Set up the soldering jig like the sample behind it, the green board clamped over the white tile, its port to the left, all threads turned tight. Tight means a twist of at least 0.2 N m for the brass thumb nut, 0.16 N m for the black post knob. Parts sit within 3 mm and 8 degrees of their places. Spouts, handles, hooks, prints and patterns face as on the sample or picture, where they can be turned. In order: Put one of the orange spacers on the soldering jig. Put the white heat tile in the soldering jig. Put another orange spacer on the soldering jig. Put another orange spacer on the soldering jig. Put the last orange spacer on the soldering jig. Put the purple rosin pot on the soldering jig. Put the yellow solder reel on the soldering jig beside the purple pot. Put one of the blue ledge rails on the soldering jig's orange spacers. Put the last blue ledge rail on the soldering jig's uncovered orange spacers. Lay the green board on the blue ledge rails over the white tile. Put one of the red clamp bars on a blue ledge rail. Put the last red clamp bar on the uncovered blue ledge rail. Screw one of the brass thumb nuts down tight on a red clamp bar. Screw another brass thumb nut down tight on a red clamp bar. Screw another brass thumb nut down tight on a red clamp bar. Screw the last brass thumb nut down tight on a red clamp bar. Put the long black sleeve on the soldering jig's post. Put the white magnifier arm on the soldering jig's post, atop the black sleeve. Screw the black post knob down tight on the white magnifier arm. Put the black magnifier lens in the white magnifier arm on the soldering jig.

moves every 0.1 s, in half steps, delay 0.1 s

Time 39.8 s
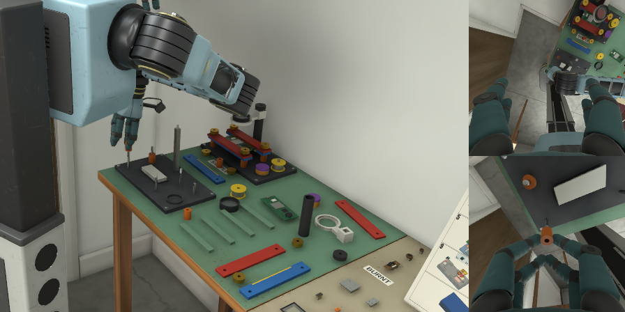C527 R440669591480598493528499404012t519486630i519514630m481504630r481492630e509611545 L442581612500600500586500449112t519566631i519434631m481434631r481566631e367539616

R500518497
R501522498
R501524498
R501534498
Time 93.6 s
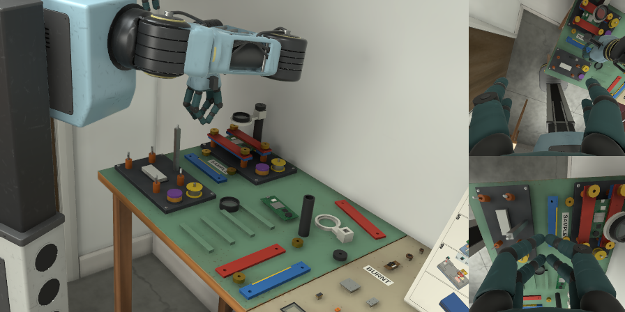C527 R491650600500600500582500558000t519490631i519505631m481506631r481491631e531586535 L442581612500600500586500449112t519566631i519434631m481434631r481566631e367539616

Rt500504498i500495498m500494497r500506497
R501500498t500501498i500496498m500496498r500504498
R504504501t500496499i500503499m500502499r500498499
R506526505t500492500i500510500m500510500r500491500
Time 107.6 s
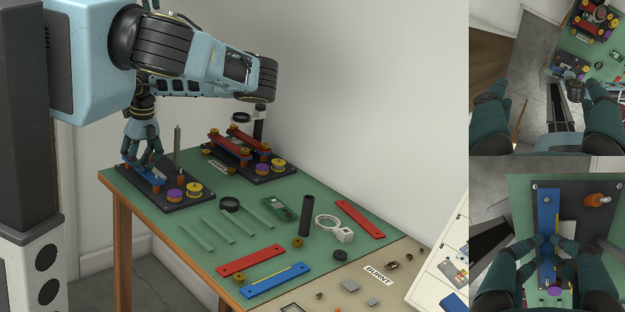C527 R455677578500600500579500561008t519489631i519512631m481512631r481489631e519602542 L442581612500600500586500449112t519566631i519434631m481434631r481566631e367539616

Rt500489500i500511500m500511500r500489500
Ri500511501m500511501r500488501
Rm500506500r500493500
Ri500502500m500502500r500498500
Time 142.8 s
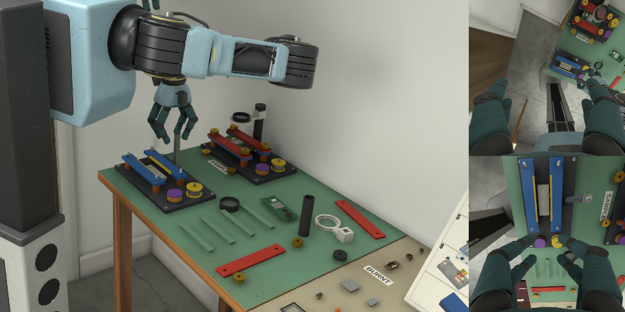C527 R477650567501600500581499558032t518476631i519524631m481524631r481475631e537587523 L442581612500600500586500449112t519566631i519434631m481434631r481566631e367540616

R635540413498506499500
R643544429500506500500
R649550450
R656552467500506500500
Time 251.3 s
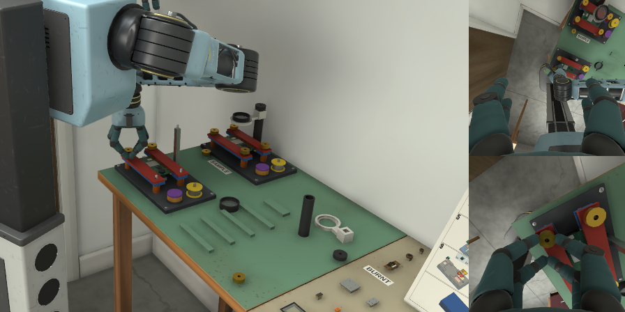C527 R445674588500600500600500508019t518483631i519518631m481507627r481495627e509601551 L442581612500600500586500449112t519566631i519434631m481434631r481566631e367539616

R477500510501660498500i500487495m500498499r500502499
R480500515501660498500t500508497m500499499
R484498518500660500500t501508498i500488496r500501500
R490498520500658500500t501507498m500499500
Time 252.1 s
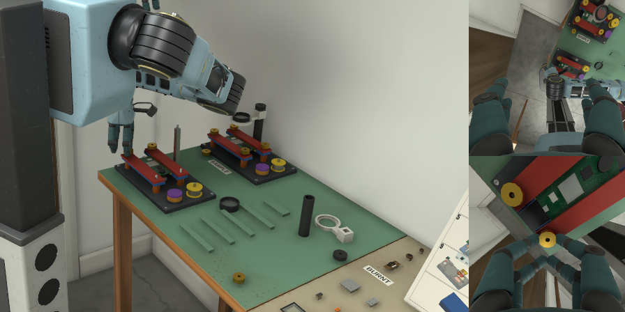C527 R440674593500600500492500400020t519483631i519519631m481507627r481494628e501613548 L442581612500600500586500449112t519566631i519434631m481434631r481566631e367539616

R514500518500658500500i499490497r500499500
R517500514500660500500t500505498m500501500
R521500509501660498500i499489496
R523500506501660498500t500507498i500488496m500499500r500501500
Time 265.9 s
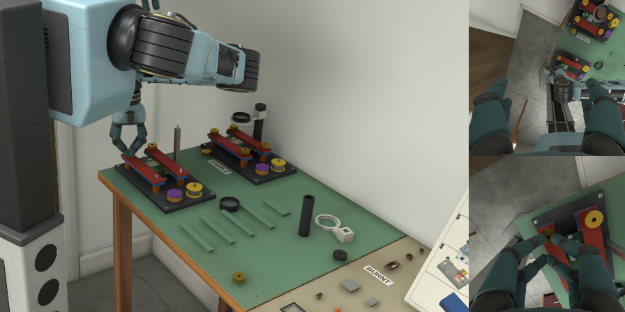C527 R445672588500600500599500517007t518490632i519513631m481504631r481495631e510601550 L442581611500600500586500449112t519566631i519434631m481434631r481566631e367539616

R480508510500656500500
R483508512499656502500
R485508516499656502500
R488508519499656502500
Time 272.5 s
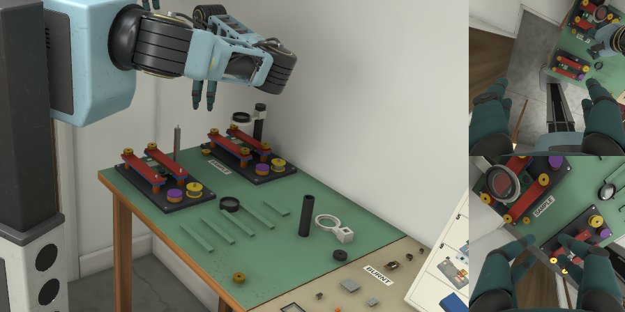C527 R492644609499600499499499400033t518475631i519524631m481525631r481475631e525594540 L442581612500600500586500449112t519566631i519434631m481434631r481566631e367539616

R499616556504414498500
R496620540504422498500
R496618528504432498500
R498606516504444498500
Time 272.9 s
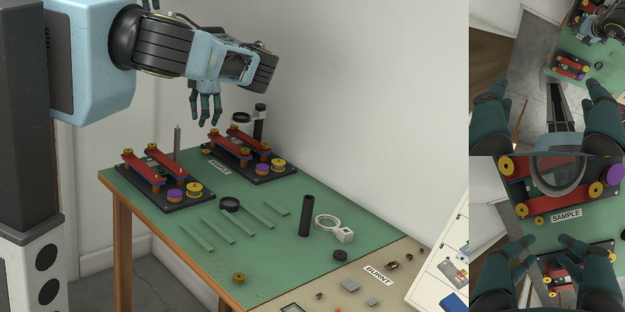C527 R492661619499600499545499411033t518475631i519524631m481525631r481475631e517598547 L442581612500600500586500449112t519566631i519434631m481434631r481566631e367539616

R497592508503456500500
R498574503503470500500
R497556500503482500500
R498534499
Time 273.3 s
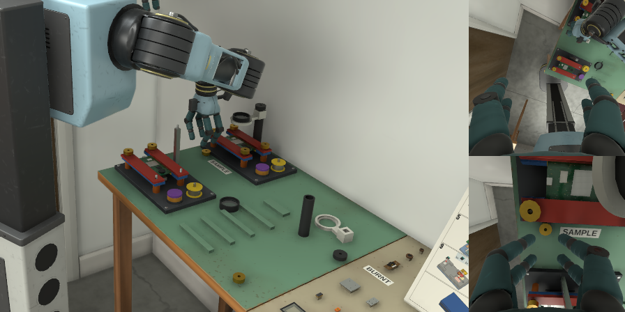C527 R492677621500600499567500426033t518475631i519524631m481525631r481475631e510603549 L442581612500600500586500449112t519566631i519434631m481434631r481566631e367539616

hold
hold
hold
R500500497500500500500
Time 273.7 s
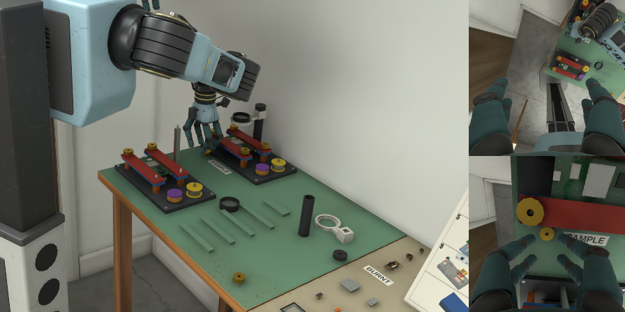C527 R492681622500600500570500428033t518475631i519524631m481525631r481475631e509604550 L442581612500600500586500449112t519566631i519434631m481434631r481566631e367539616

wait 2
R500504497
R500512497
R500518497
R500522497
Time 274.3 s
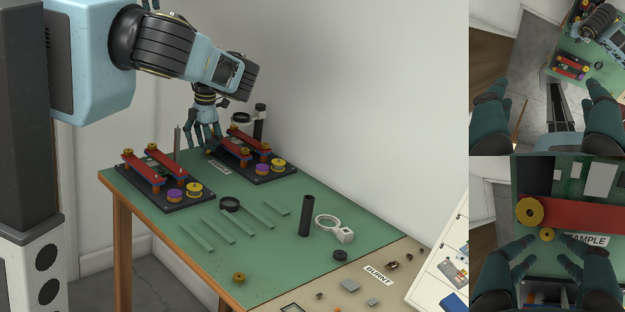C527 R492682622500600500570500428033t518475631i519524631m481525631r481475631e508604550 L442581612500600500586500449112t519566631i519434631m481434631r481566631e367539616

R500520497
R500518497
R498514496
hold
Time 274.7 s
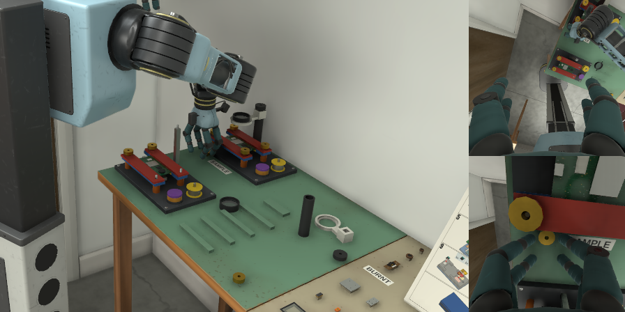C527 R492685622500600500570500428033t518475631i519524631m481525631r481475631e507606550 L442581612500600500586500449112t519566631i519434631m481434631r481566631e367539616

R500504497
hold
hold
Rt500505500i500495500m500495500r500505500
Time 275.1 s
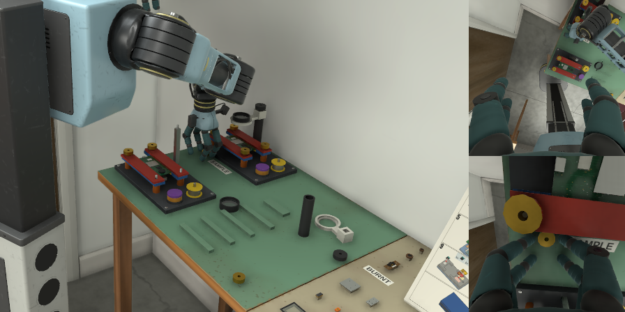C527 R492687622500600500570500428033t518475631i519524631m481525631r481475631e506606550 L442581612500600500586500449112t519566631i519434631m481434631r481566631e367539616

hold
Rt500505500i500495500r500505500
Rt500505500i500495500m500495500r500505500
Rt500505500i500495500m500495500r500505500
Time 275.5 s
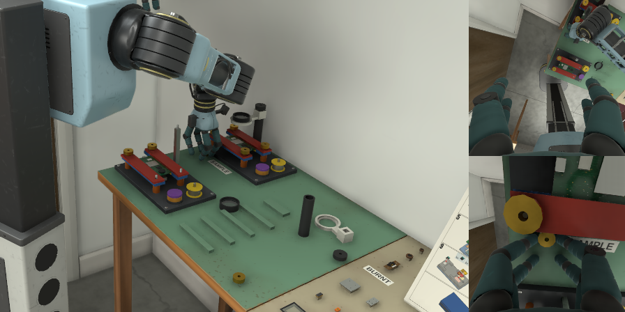C527 R492687622500600500570500428024t518480631i519520631m481520631r481480631e506606550 L442581612500600500586500449112t519566631i519434631m481434631r481566631e367539616

Rt500501500i500499500r500505500
Rt500499499m500495500r500505500
Ri500500499m500495500r500505500
Rr500505500
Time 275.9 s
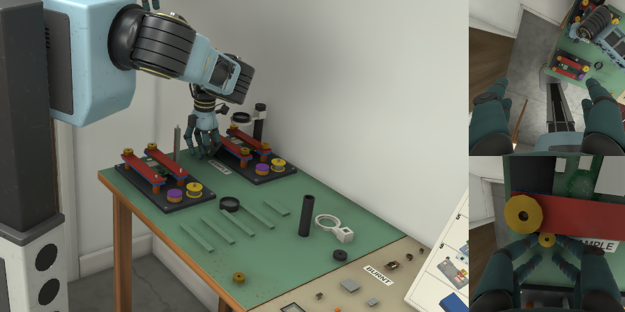C527 R492687622500600500570500428023t518481631i519520632m481515631r481485631e506606550 L442581612500600500586500449112t519566631i519434631m481434631r481566631e367539616

Rm500495500r500505500
Rm500495500r500505500
Rr500505500
Rt500499500m500495500r500505500
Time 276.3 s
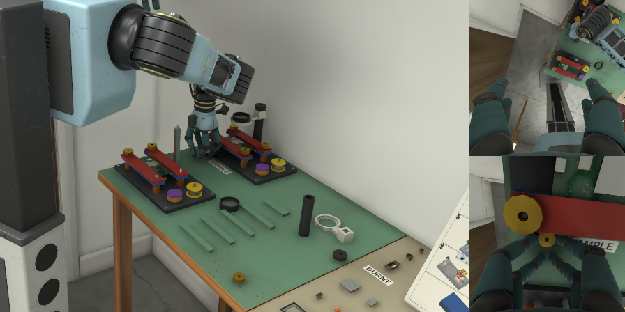C527 R492687622500600500570500428024t518480631i519520631m481509631r481491631e506606550 L442581612500600500586500449112t519566631i519434631m481434631r481566631e367539616

Rm500495500r500504500
Rt500504499i500493498m500494497r500506497
Rt500512496i500482494m500484491r500516491
Rt500518493i500473488m500476484r500525484
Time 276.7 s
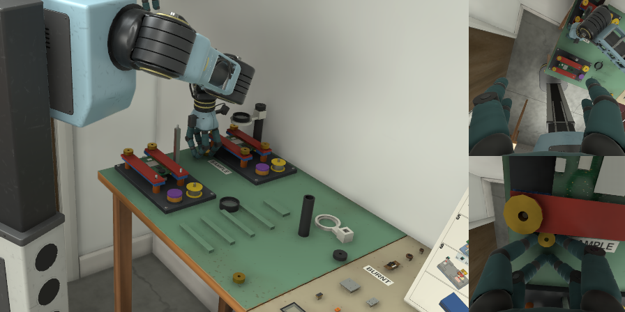C527 R492687622500600500570500428022t518481631i519519631m481507631r481494631e506606550 L442581612500600500586500449112t519566631i519434631m481434631r481566631e367539616

Rt500518492i500473487m500475483r500526483
Rt500518493m500475484
Ri500473487
hold
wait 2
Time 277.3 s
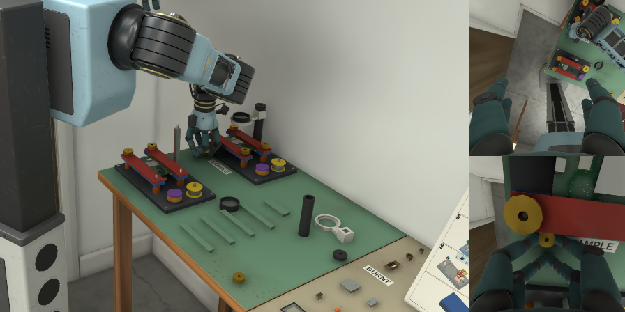C527 R492687622500600500570500428019t518483630i519517630m481505630r481495630e506606550 L442581612500600500586500449112t519566631i519434631m481434631r481566631e367539616

hold
hold
R501498496
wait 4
R500482497500498500500
R501464493500492500500
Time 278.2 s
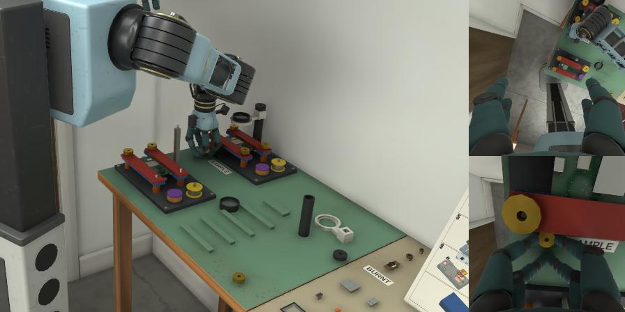C527 R492687621500600500570500428019t518483630i519517630m481505630r481495630e506606550 L442581612500600500586500449112t519566631i519434631m481434631r481566631e367539616

R504446475500476500500
R507438452500458500500
R516438428500438500500
R519440411500420500500
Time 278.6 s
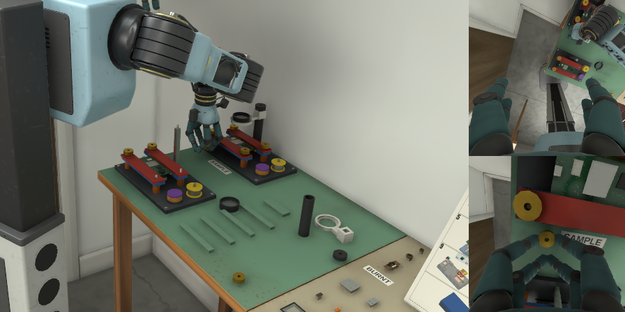C527 R492680619500600500577500436019t518483630i519517630m481505630r481495630e512604547 L442581612500600500586500449112t519566631i519434631m481434631r481566631e367539616

R522448405498410499500
R520452404498406499500
R517458404497404500500
R513460406497402500500
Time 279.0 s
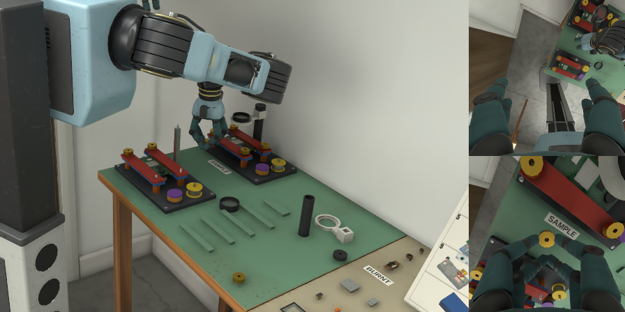C527 R496671605501600501597500475019t518483630i519517630m481505630r481495630e526599536 L442581612500600500586500449112t519566631i519434631m481434631r481566631e367539616

R508462407497402500500
R499466405497402500500
R484470404497404500500
R470476405497404500500
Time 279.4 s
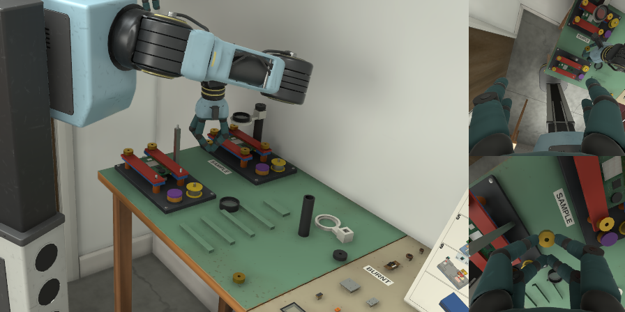C527 R497665591500600501596499527019t518483630i519517630m481505630r481495630e535595525 L442581612500600500586500449112t519566631i519434631m481434631r481566631e367539616

R453486412497410500500
R441498423498418499500
R439514442498434499500
R445528459499448502500
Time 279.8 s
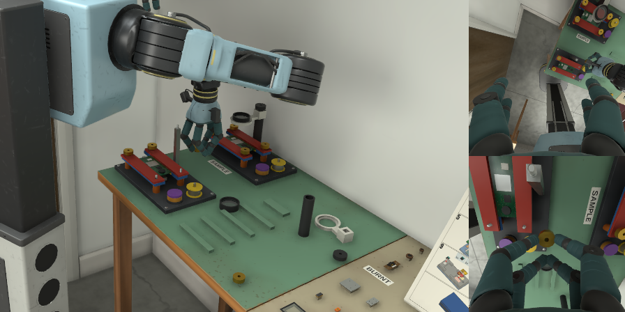C527 R492663577500600501572499570019t518483630i519517630m481505630r481495630e538592518 L442581612500600500586500449112t519566631i519434631m481434631r481566631e367539616

R462536477499468502500
R479536488499482502500
R491526495
R497514498
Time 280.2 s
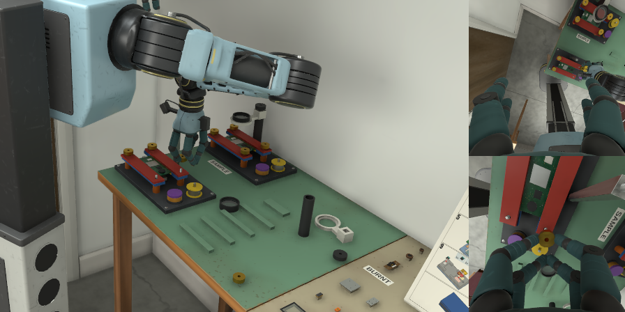C527 R485668572500600500554500584019t518483630i519517630m481505630r481495630e537595519 L442581612500600500586500449112t519566631i519434631m481434631r481566631e367539616

hold
hold
hold
hold
hold
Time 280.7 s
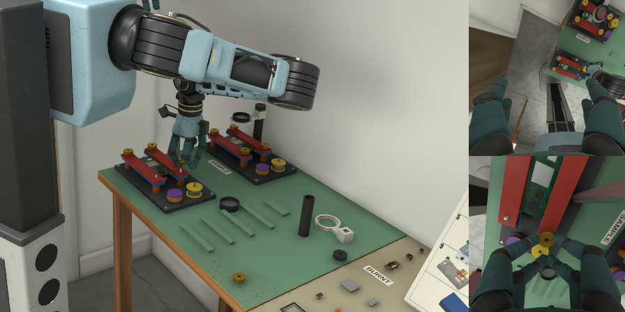C527 R485670572500600500553500585019t518483630i519517630m481505630r481495630e537595519 L442581612500600500586500449112t519566631i519434631m481434631r481566631e367539616

hold
R500500500
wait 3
R497502500
R497508500
R496512499
R498514499
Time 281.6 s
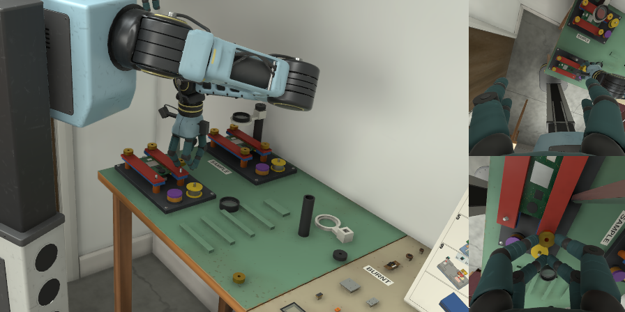C527 R485670572500600500553500585019t518483630i519517630m481505630r481495630e536596520 L442581612500600500586500449112t519566631i519434631m481434631r481566631e367539616

R498516499
R500516497
R500512497t500516494i500472486
hold
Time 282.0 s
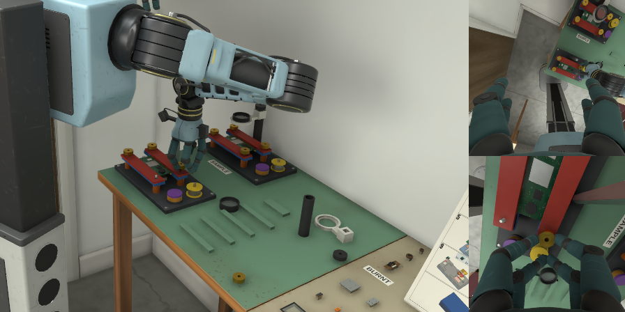C527 R484673572500600500553500585019t518483630i519517630m481505630r481495630e536597520 L442581612500600500586500449112t519566631i519434631m481434631r481566631e367539616

hold
hold
R495500496500528500500t500518493i500470484m500474483r500527482
R492500491500558500500
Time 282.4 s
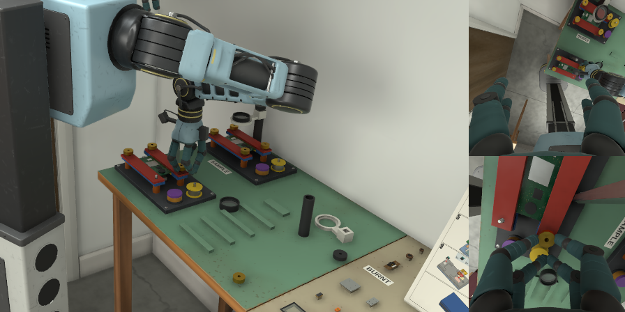C527 R485673572500600500553500585019t518482630i519517630m481505630r481495630e536597520 L442581612500600500586500449112t519566631i519434631m481434631r481566631e367539616

R486500489500596500500m500473482r500527481
R483502486500622500500
R477500490500638500500
R476500491500646500500
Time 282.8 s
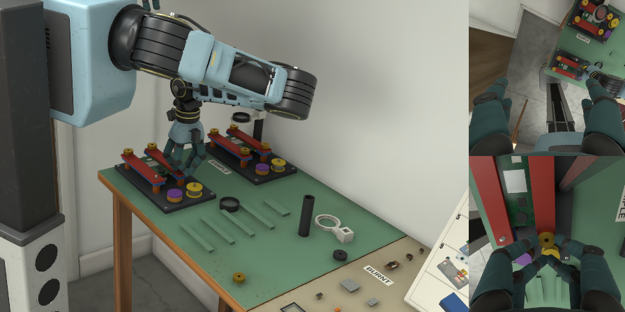C527 R483673571500600500588500548019t518483630i519517630m481505630r481495630e535600518 L442581612500600500586500449112t519566631i519434631m481434631r481566631e367539616

R474502497500648500500
R476502501500650500500
R477502507500650500500
R479500511500650500500
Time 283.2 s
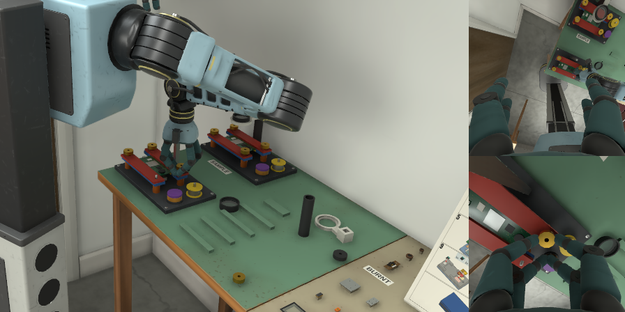C527 R479673570500600500595500470018t518483630i519517630m481505630r481495630e533605517 L442581612500600500586500449112t519566631i519434631m481434631r481566631e367539616

R480500515500650500500
R485502519500652500500
R488502521500652500500
R493502522500650500500
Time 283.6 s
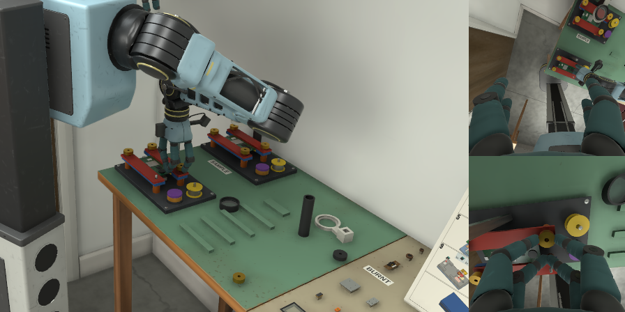C527 R476673573500600500543500410018t518483630i519517630m481505630r481495630e529611518 L442581612500600500586500449112t519566631i519434631m481434631r481566631e367539616

R498502522500650500500
R504502521500650500500
R510502520500650500500
R514500518501650498500
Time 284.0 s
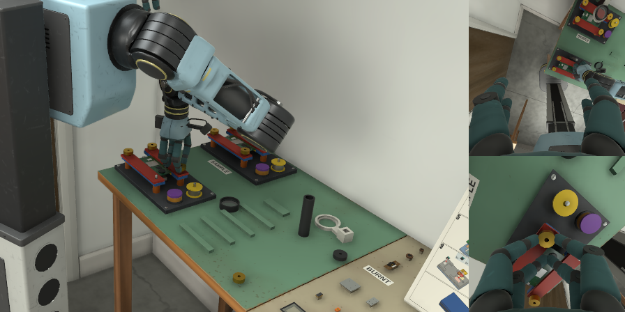C527 R476674576500600500463500407018t518483630i519517630m481505630r481495630e525617518 L442581612500600500586500449112t519566631i519434631m481434631r481566631e367539616

R516502515501650498500
R520502510501650498500
R521502506502650501500
R522502502502648501500
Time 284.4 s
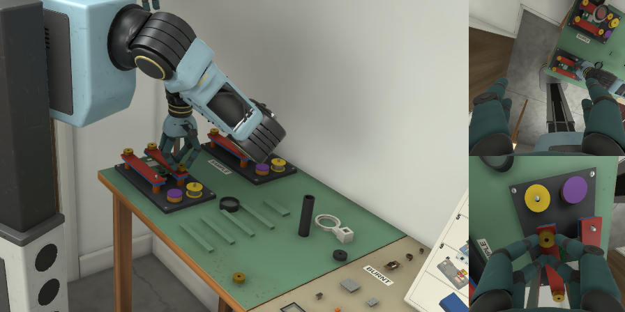C527 R479674579500600500407500463018t518483630i519517630m481505630r481495630e521622516 L442581612500600500586500449112t519566631i519434631m481434631r481566631e367539616

R520502498500632500500
R517500495500610500500
R511500496501574498500
hold
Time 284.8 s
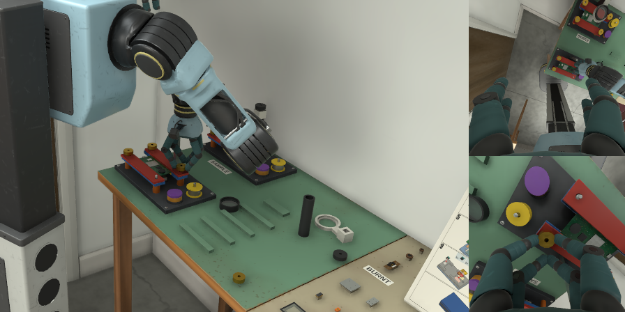C527 R482674579500600500405500532018t518482630i519517630m481505630r481495630e518627512 L442581612500600500586500449112t519566631i519434631m481434631r481566631e367539616

hold
hold
R498502499500502500500
hold
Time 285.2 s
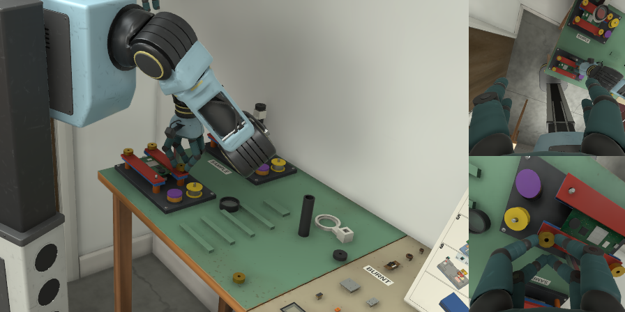C527 R482674579500600500410500543018t518482630i519517630m481505630r481495630e517628511 L442581612500600500586500449112t519566631i519434631m481434631r481566631e367539616

hold
Rt500514495i500477489m500479488r500521487
R498500499500498500500t500505498i500492497m500493496r500508496
Rt500499500i500501500m500501500r500499500
R498502499500494500500t500497500i500503500m500503500r500497500
R496500499500472500500t500495500i500505500m500504500r500495500
R491500498500442500500t500491500i500509500m500515500r500484500
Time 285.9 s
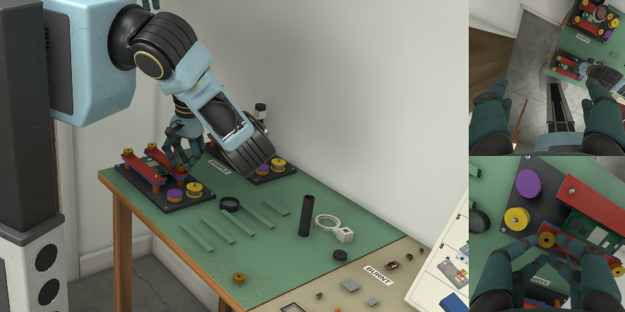C527 R482674579500600500409500542023t518480630i519519630m481507630r481493630e517628511 L442581612500600500586500449112t519566631i519434631m481434631r481566631e367539616

R487498494500406500500t500493501i500507501m500515501r500484501
R483498489500380500500t500499501i500502501m500513501
R486498486500362500500
R488496483500356500500r500497500
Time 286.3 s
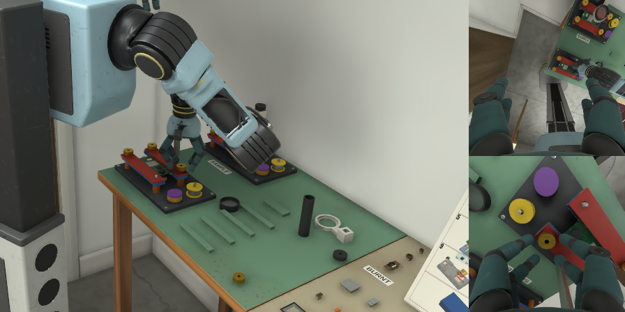C527 R481674579500600500400500502037t518473631i519526631m481521631r481479631e519625513 L442581612500600500586500449112t519566631i519434631m481434631r481566631e367539616

R490496484500352500500i500499500
R493498487500352500500m500501500
R493498489500350500500
R494500488500350500500
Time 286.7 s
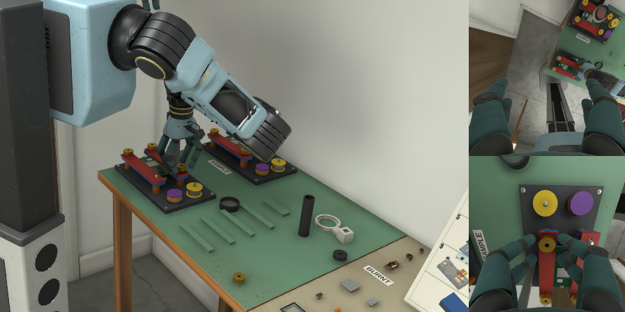C527 R479673576500600500429500430033t518475631i519524631m481524631r481476631e524620515 L442581612500600500586500449112t519566631i519434631m481434631r481566631e367539616

R497498488500350500500
R498500486500352500500
R501498488500352500500
R501498488500352500500
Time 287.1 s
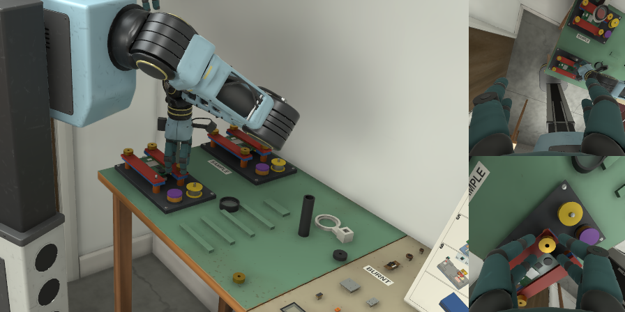C527 R478674575500600500503500400033t518475631i519524631m481524631r481476631e528614516 L442581612500600500586500449112t519566631i519434631m481434631r481566631e367539616

R505498491498350499500
R507500491498350499500
R509500492498350499500
R509500495500352500500
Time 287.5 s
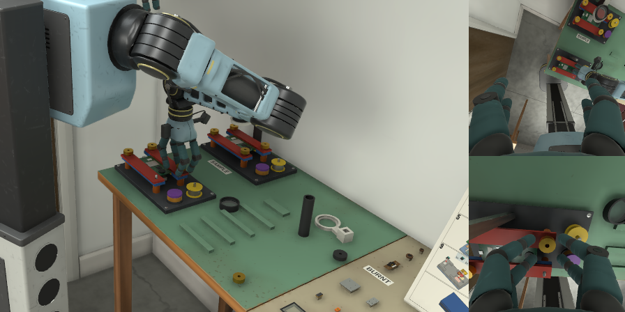C527 R479673573500600500575500434033t518475631i519524631m481524631r481476631e531609518 L442581612500600500586500449112t519566631i519434631m481434631r481566631e367539616

R508498496500352500500
R510498497500352500500
R510498500500350500500
R510500500500350500500
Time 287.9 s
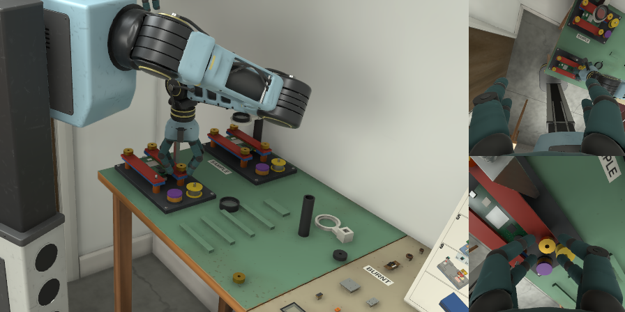C527 R481673573500600500600500509033t518475631i519524631m481524631r481476631e533604519 L442581612500600500586500449112t519566631i519434631m481434631r481566631e367539616

R513500503500350500500
R515498504498350499500
R518498506498350499500
R515498510498354499500t501505500i500494500m500495500r500505500
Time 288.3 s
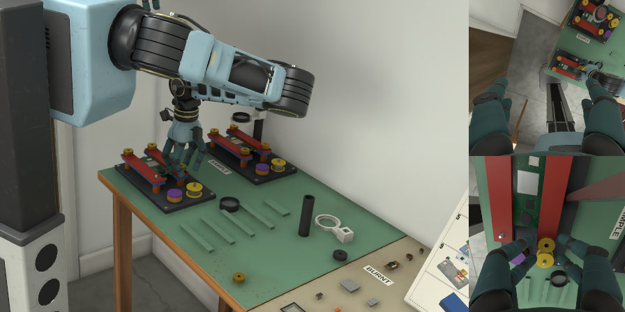C527 R483674573500600500562500579033t518475631i519524631m481524631r481476631e535599521 L442581612500600500586500449112t519566631i519434631m481434631r481566631e367539616

R511500511500370500500
R506498512500392500500t500505500m500495500r500505500
R504498508500428500500t500505500i500495500m500495500r500505500
Rt500506498i500490497m500491497r500509497
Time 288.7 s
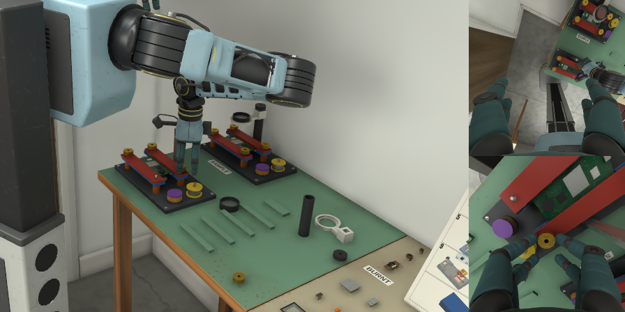C527 R485673575500600500493500600024t519480631i519520631m481520631r481480631e535595523 L442581612500600500586500449112t519566631i519434631m481434631r481566631e367539616

Rt500514495i500478491m500480492r500520492
R500500500500502500500t500520491i500469484m500473486r500527486
R499500494500528500500t500517492i500472485m500480489r500520489
R500498490500560500500t500516494i500475489m500489495r500511495
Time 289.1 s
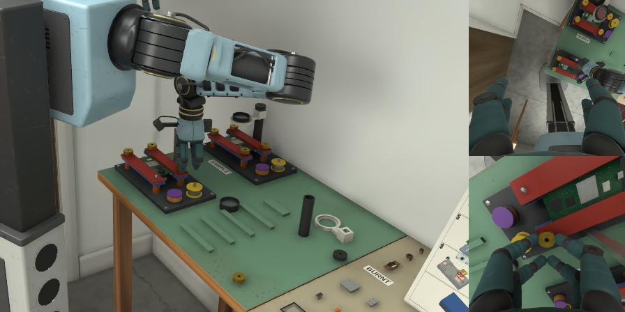C527 R485674576500600500477500597020t519482631i519518631m481506627r481494626e535594523 L442581612500600500586500449112t519566631i519434631m481434631r481566631e367539616

R498498483500598500500t500509497i500485495m500499500r500501500
R495498478500628500500t500507498i500488496m500502501r500498501
R491498475500646500500t500508498m500500501r500499501
R487500477500654500500t500509498i500485495m500498500r500502500
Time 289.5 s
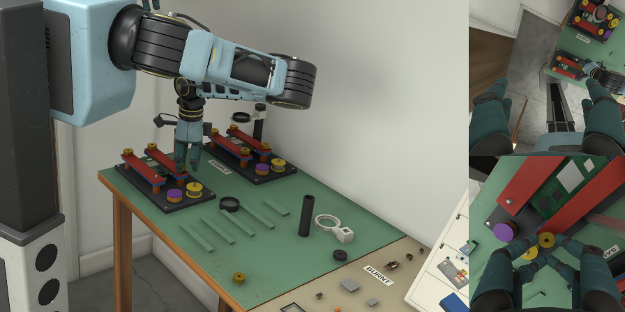C527 R485674574500600500520500598020t519482631i519518631m481507627r481493627e536596521 L442581612500600500586500449112t519566631i519434631m481434631r481566631e367539616

R482500481500658500500t500510497i500483494m500496499r500504499
R478500483500660500500t500511497m500495498r500505498
R476500489500660500500m500496498r500504498
R474500495500660500500t500510497i500484495m500497499r500503499e487532497
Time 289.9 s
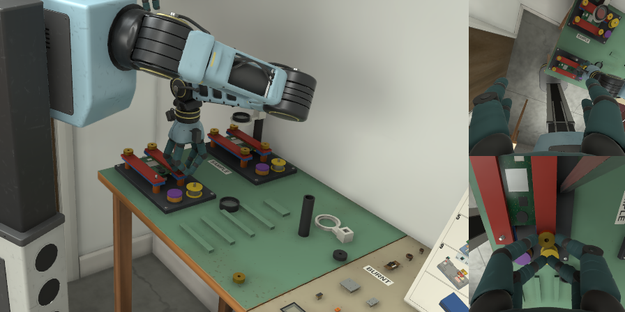C527 R483674571500600500587500550020t519482631i519518631m481507628r481493628e535601518 L442581612500600500586500449112t519566631i519434631m481434631r481566631e367539616

R474500500500658500500t500507498i500487496m500500499r500500499
R473500505500658500500t500506498i500489497m500502501r500498501
R477500510500658500500t500504498i500491497m500504501r500496501
R479500514501660498500t500504499i500492498m500504502r500496502
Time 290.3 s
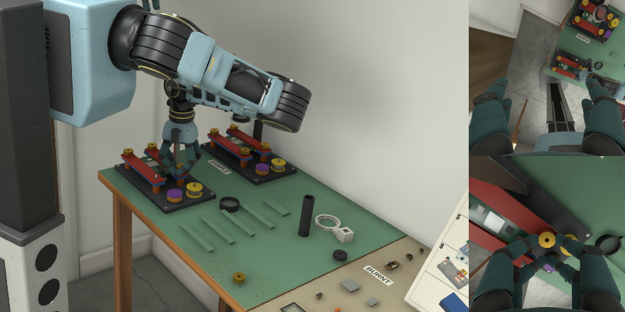C527 R479674570500600500594500466020t518482631i519519632m481507628r481493628e533606517 L442581612500600500586500449112t519566631i519434631m481434631r481566631e367540616

R484500518501660498500t500503499m500504501r500496501
R487500520501660498500t500506499i500489496m500499500r500501500
R493500522502658501500t500507498i500486495m500496499r500504499
R497500523502658501500t500508497m500495498r500505498
